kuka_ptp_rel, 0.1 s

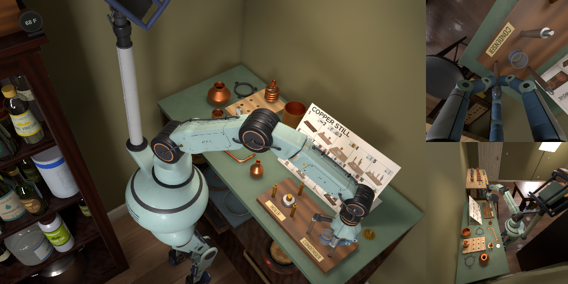R joints 63 49 66 4 62 -75, 287 -571 1001, 1 -1 -100, 98 17 0, 8, tips 0 -11 146, 9 5 146, -13 7 146. Torso joints 318. Base. Camera -386 -792 2157, 38 54 -75, 82 -57 0

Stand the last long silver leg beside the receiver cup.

PTP_REL {A1 -0.03, A2 0.16, A3 0.09, A4 0.01, A5 -0.25, A6 0.01}
GRIP(0.0)
